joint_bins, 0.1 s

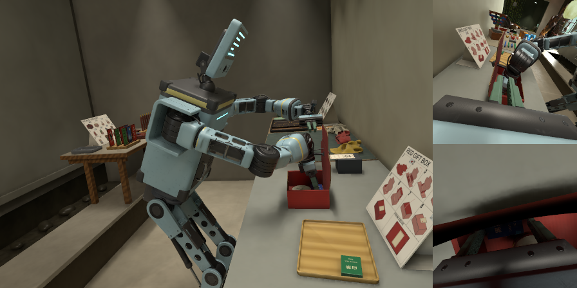R joints 90 0 -80 74 49 -86 69, 538 64 29, 26 1 -97, 6 -100 0, 89. L joints 108 64 -93 92 -16 56 -90, 530 220 250, 8 -96 -26, -100 -8 0, 11. Torso joints 421. Base. Camera 535 -1250 546, -31 93 -22, 95 29 -11

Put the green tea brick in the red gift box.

133 131 133 136 132 119 129 207 128 128 128 128 128 128 128 26 128 128 128 128
